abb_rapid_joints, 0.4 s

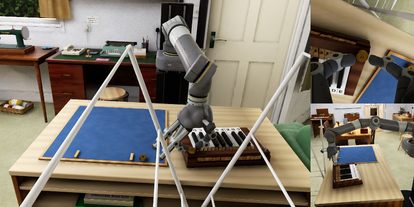R joints 6 73 33 37 -59 91 56, 824 46 69, 0 0 -100, 35 -94 0, 25, tips 0 -25 158, 30 124 157, 0 23 160, -30 125 156. Torso joints 787. Base. Camera 1553 -67 570, -91 -3 -42, -4 100 3
MoveAbsJ [6.4,72.6,32.8,36.7,-59.2,90.7,55.9], vmax, fine, tool0;
g_MoveTo 24.6;
Set_thumb [0.0,-25.1,157.9];
Set_index [30.3,124.4,157.1];
Set_middle [0.0,22.8,160.5];
Set_ring [-30.3,125.1,156.5];
Set_torso [787.1];
Set_base [0.0,0.0,0.0];

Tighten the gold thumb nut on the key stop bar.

MoveAbsJ [6.4,73.0,32.9,35.9,-59.1,91.2,52.8], vmax, fine, tool0;
Set_thumb [0.0,-25.4,158.0];
Set_index [30.3,124.1,157.5];
Set_middle [0.0,22.8,160.3];
Set_ring [-30.3,125.9,156.0];
Set_base [-0.1,0.0,0.0];
